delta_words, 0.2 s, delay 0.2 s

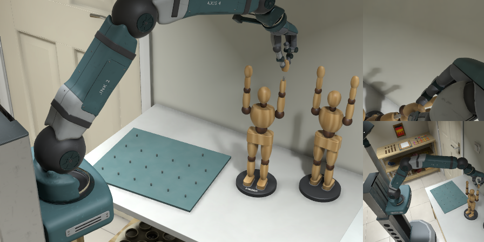R 288 756 1489, 11 99 -12, 69 1 72, 2, tips 15 35 124, 16 61 125, 6 44 67. Camera 1194, 0 54 84, 100 0 0

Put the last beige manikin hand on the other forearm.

R down 6 near 1 tipaway 0 close 2t502505499i501495499m500500500
